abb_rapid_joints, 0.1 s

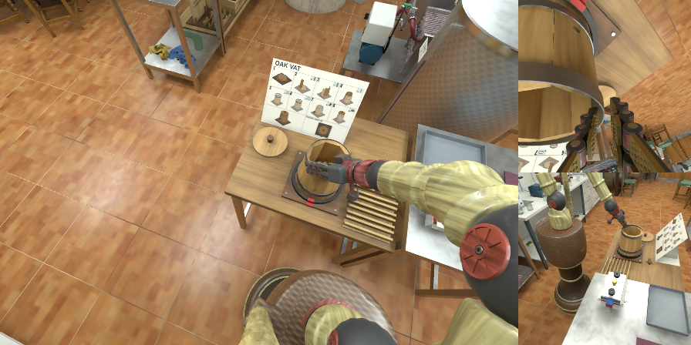R joints -14 -16 64 100 80 35 -111, 460 271 1019, 19 63 -75, -85 49 20, 16. Torso joints 292. Base. Camera 28 226 1762, 37 23 -90, 53 -85 0
MoveAbsJ [-14.0,-15.9,63.6,100.5,79.6,35.3,-111.1], vmax, fine, tool0;
g_MoveTo 16.0;
Set_torso [291.8];
Set_base [0.0,0.0,0.0];

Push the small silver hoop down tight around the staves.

MoveAbsJ [-14.8,-19.0,60.5,104.7,77.8,33.2,-106.1], vmax, fine, tool0;
g_MoveTo 0.0;
Set_base [0.1,0.0,0.0];
